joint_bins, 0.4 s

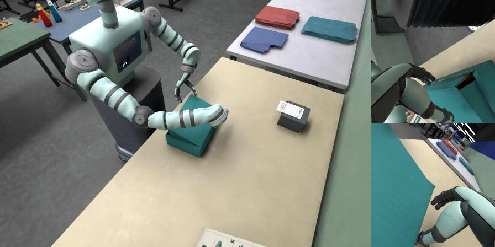R joints 67 16 -27 52 100 -91 -28, 600 -14 846, -4 7 -100, 13 99 7, 63, tips 13 2 105, 18 77 105, 4 77 105. L joints 45 25 -31 122 97 -107 -51, 419 1 920, 62 -33 -71, 70 65 30, 67, tips 13 0 105, 18 -79 106, 3 -79 105. Torso joints 217. Base. Camera 750 -586 1579, -32 52 -79, 88 47 -4

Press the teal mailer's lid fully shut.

128 128 128 128 128 128 128 198 128 128 128 128 128 128 128 128 128 107 114 108 138 69 125 122 212 128 128 128 128 128 128 128 128 128 128 128 128 128
